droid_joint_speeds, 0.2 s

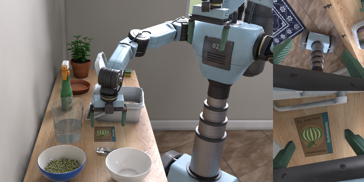R joints 88 11 -108 37 -79 85 -22, 599 -194 48, -10 -10 -99, -74 68 1, 109. L joints 131 20 -100 80 127 -102 60, 422 86 406, 0 0 -100, 0 -100 0, 110. Torso joints 234. Camera 1393 537 678, -73 -55 -41, -62 78 6

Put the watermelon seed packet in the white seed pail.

[-0.16, -0.08, -0.01, -0.21, -0.02, -0.10, 0.00, 0.01, 0.00, 0.00, 0.00, 0.00, 0.00, 0.00, 0.00, 0.00, 0.000]
